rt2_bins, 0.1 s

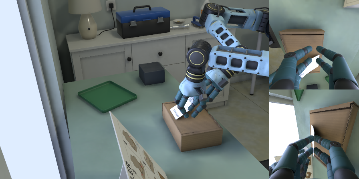R 542 30 130, 77 -5 -64, -64 4 -77, 0, tips 19 -6 130, 19 5 130, -19 4 130, -19 -8 130. L 609 112 133, 7 -13 -99, 99 -6 8, 9, tips 19 13 131, 19 -13 131, -19 -13 131, -19 13 131. Base. Camera 968 875 661, -20 -87 -46, -97 25 -6

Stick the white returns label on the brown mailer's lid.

0 126 128 122 128 128 128 255 128 128 128 128 128 128 128 128 128 128 128 128 127 115 126 134 128 129 233 128 128 128 128 128 128 128 128 128 128 128 128 128 128 128
